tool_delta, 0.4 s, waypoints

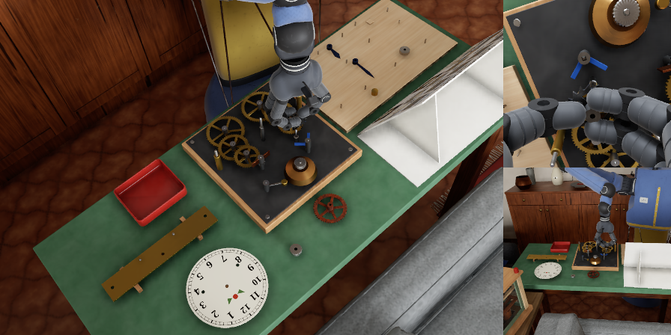R 7 995 757, 0 100 2, -94 1 -35, 0, tips 0 -13 158, 15 9 160, -15 8 160. Camera 1929, -8 84 53, 100 10 0

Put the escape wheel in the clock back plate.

R506502521499501500500t500502500i500499499m500499499
